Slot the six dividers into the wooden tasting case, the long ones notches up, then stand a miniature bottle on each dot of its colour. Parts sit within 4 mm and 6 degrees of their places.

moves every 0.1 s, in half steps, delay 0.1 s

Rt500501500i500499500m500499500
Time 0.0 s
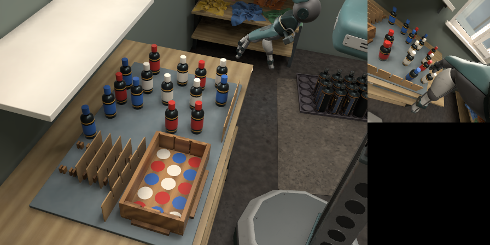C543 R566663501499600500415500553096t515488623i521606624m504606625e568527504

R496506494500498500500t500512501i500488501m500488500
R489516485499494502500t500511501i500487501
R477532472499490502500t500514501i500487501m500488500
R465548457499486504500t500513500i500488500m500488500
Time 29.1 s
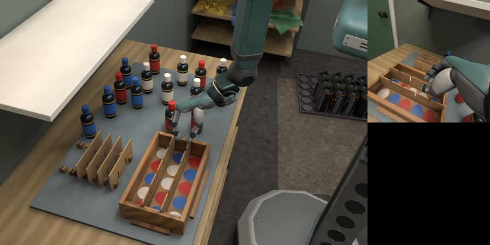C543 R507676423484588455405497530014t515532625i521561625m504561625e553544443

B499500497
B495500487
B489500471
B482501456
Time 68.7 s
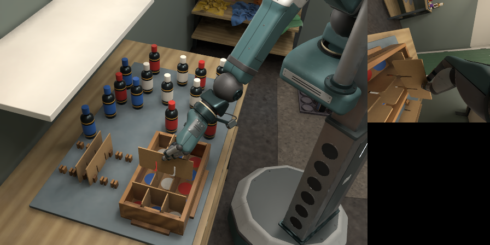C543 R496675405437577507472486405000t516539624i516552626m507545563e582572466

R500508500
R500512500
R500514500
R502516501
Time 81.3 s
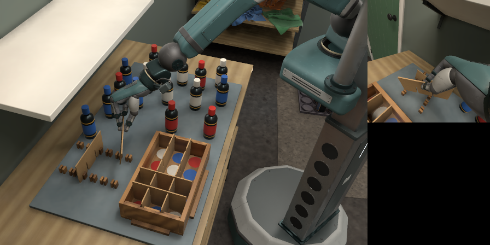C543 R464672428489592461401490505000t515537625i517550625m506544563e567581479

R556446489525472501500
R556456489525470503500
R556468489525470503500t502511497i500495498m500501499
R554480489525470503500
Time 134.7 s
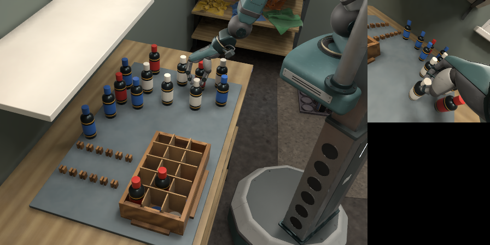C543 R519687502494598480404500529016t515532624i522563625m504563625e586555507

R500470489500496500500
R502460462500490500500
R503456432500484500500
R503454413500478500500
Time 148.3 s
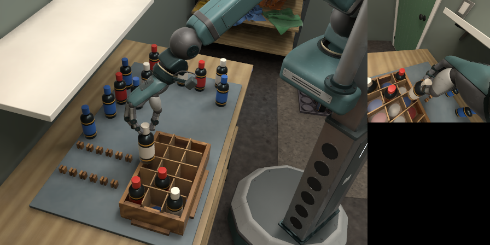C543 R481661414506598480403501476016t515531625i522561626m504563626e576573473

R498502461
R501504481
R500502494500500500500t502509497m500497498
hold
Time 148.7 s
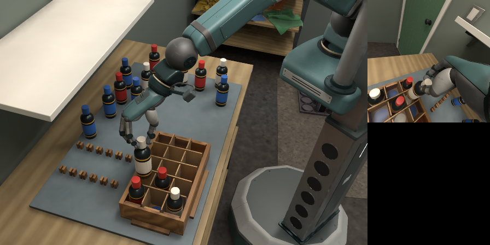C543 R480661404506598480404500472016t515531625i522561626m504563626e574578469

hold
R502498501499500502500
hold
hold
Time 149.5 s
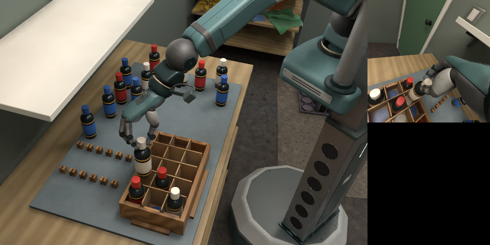C543 R480662404505598481404500471015t516531624i522561626m504563625e574578469

R501548498
R500562500
R502568501
R502564501
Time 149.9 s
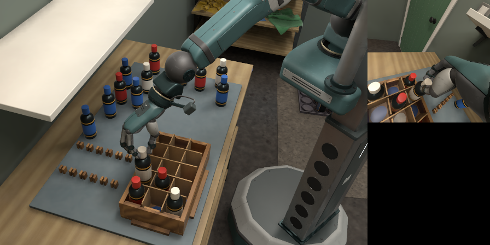C543 R480671403505598483405500468015t516531624i522561626m504563625e572583467

R502554501499498502500
R499540502
R501530503500500500500
R500514500
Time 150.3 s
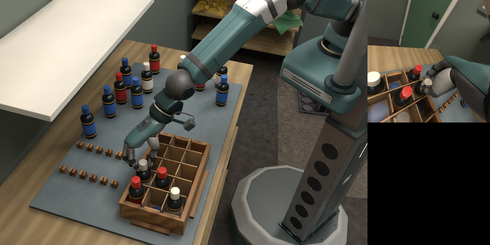C543 R481683403505599484406499467015t516531624i522561626m504563625e569588465

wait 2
Rt500504499i499497499m500499499
Rt500499500i500500501m500499500
Rt500498500i500502500m500502500
Rt500496500i500504500m500504500
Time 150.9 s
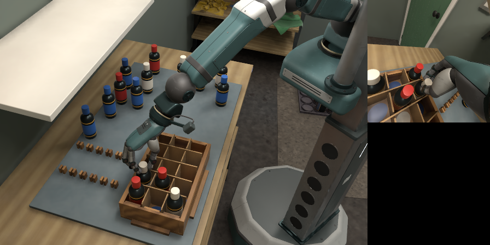C543 R481685403505598483406499467017t516530624i522562626m504563625e569589465

Rt500493500i500509499m500508500
Rt500494500i500509499
Rt500497500i500505500m500503501
hold
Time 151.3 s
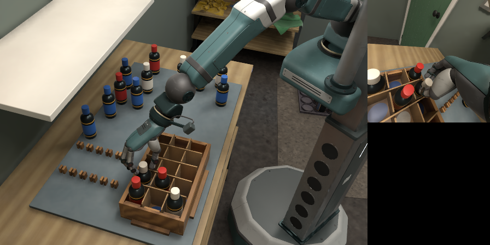C543 R481685403505598483406499467031t516524624i522570625m504570625e569590465

hold
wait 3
R500482500
R500466506
R494464536502502501500
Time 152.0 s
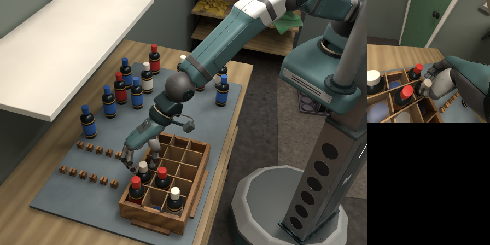C543 R481684403505598483406499467031t516524624i522570626m504570625e569589465

R490476571504506501500
R487486596504508501500
R484494608506508502500
R483496611506510500500
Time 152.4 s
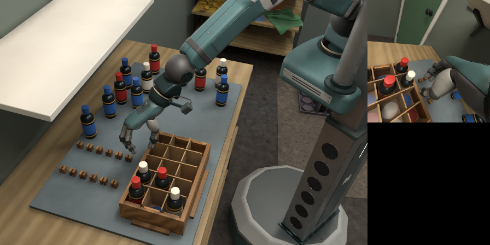C543 R478678418503599486404499471031t516524624i522570626m504570625e570582471

R482496613506510500500
R482498613506510500500
R481498615506510500500
R481496615506512502500
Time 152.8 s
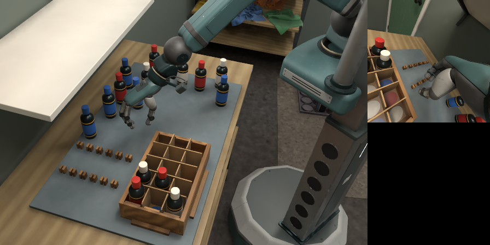C543 R475678442501599490402499478031t516524624i522570626m504570625e569576481

R481498615506512500500
R481498615506512500500
R481498615506510500500
R483498616506512500500
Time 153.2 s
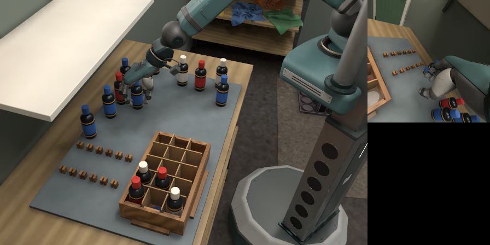C543 R471677465500600493401499487031t516524624i522570626m504570625e569573490

R483496616506512500500
R481496615506512500500
R481498611506510500500
R485498593504510500500
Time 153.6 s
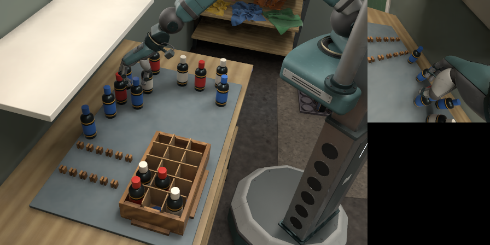C543 R468677489500600498400500495031t516524624i522570626m504570625e568572500

R489500573504508500500
R494504543
R498510521
hold
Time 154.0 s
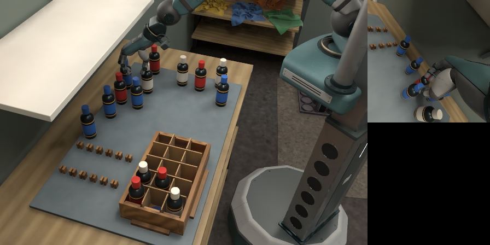C543 R466677501500600500400500499031t516524624i522570626m504570625e567573505

hold
R500500500
hold
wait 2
R500508500
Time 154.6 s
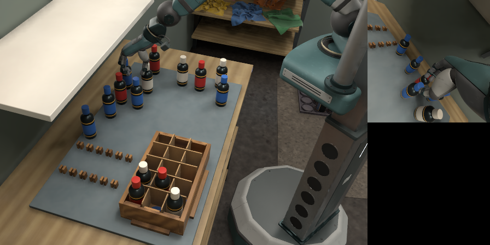C543 R466678501500600500400500499031t516524624i522570626m504570625e566574506

R500520500t500504500i500494500m500495500
R500530500
R500534500i500494500m500494500
R500530500t499504501i500494500m500494500
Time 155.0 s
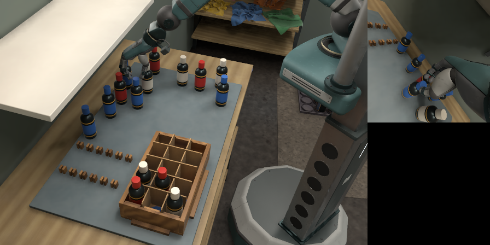C543 R466683501500600500400500499023t516527624i522565626m504566626e565576506

R500524500i500494500m500494500
R501514498t500504500i500494500m500494500
Rt500500499i499499499m500494499
R502502501t500507498i499496498m500499499
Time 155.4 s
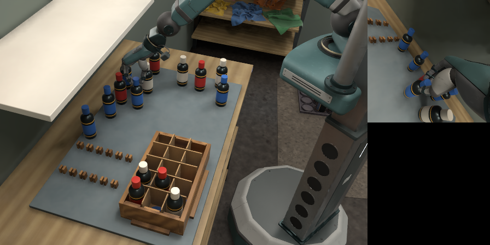C543 R466687501500600500400500499017t515528625i522560626m504560626e563579506

Rt501511497i499494498m501499499
Rt501510498i500496499m501500499
R500500500
Ri500495499m500498499
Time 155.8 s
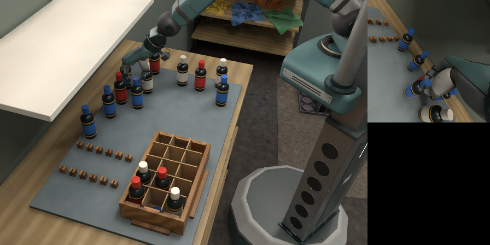C543 R466687501500600500400500499016t515529624i521561626m504560625e563579506

hold
hold
R501486496
R502470488500498500500
R503460460500492500500i499494498m500497499
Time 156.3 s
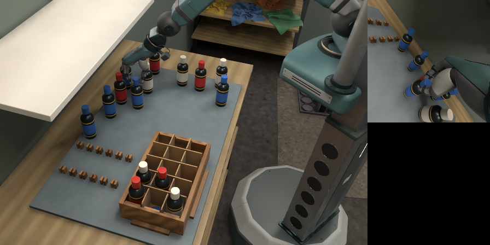C543 R466686501500600500400500499016t515529625i522561626m504561625e563578506

R506460429500488500500
R508458407500484500500t500509498
R511456399500482500500i500493498
R512454397500482500500t501510498
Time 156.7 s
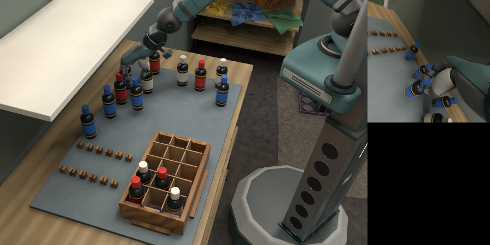C543 R467678488500600500400500492016t515529625i521560626m504560625e567574500

R511456395498484499500
R511456395498484499500i499494498
R511456395500482500500
R511456395500482500500
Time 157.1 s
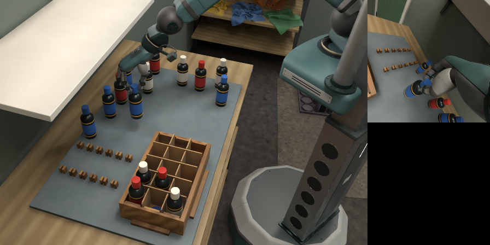C543 R469669467500600500402500479016t515529625i522560626m504560626e570571493

R511456393500482500500
R513456394500484500500
R513456395500484500500
R513456395500484500500
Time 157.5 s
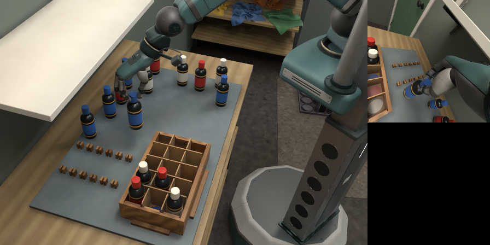C543 R470661448500600500405500468016t515529625i521560626m504561626e573571485

R513458395500484500500
R517462395498484499500
R524466394498484499500
R532472395500484500500
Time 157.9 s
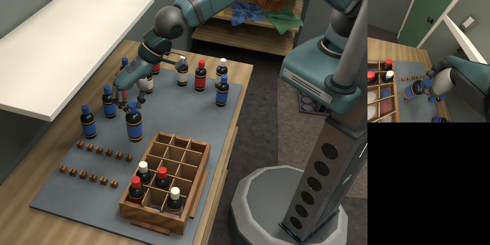C543 R473651424500600501410500456016t515529625i521560626m504561626e574573477

R538478397499484502500
R546486398499484502500
R553498402500484500500
R552522411500484500500
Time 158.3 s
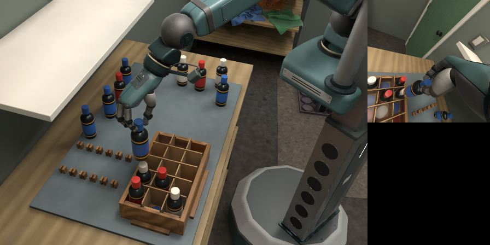C543 R480647403500600500416500446016t515529625i521560626m504561626e575577468

R543548427500488500500
R529560453498492499500
R516556476
R507540492
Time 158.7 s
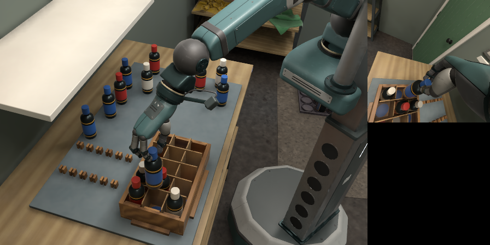C543 R489655388500600500421501438016t515529625i521560626m504561626e577581461

R503524497
R500508500
hold
hold
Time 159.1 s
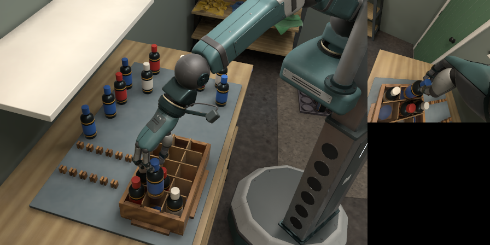C543 R489661387500600500421500438016t515529625i521560626m504561626e576584460

R502498501
hold
hold
hold
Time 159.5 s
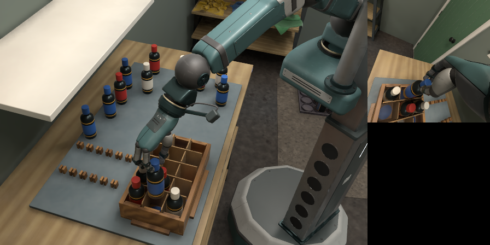C543 R489661387500600500421500438016t515529625i521560626m504561626e576583460

R500508500497500501500
R501522498495502502500
R501540498
R500554500
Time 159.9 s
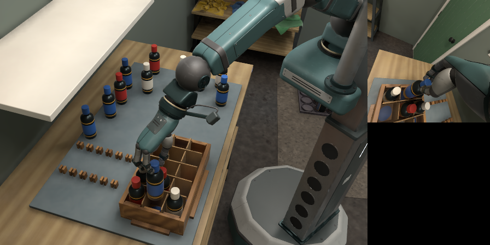C543 R489664386499600498421499439016t515529625i521560626m504561626e576584460

R501564503
R501564503
R502554501
R502542501
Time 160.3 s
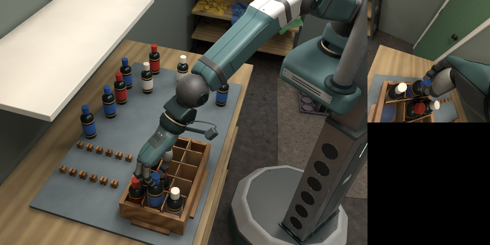C543 R490676386499600498421498439016t515529625i521560626m504561626e574589458

R502532501
R500522500
R500512500
hold
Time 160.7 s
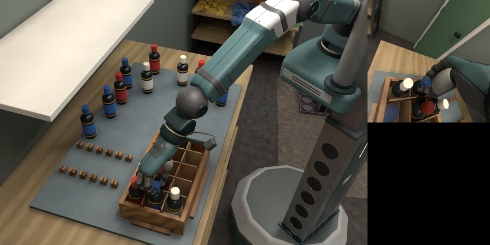C543 R490684386499600498421498439016t515529625i521560626m504561626e573592457

hold
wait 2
Rt501505499i500497499m500498499
Rt500499500i500499500m500499500
Rt500498500i500502500m500502500
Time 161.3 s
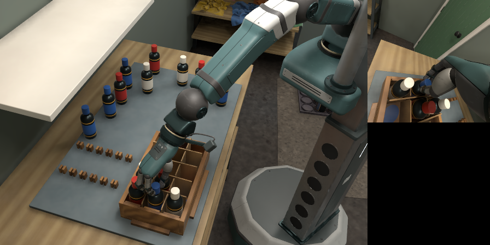C543 R490684386499600498421498439016t515529625i521561626m504561626e573593457

Rt500496500i500504500m500505500
Rt500492499i500511499m500510499
Rt500495500
Rt500498500i500506500m500505500
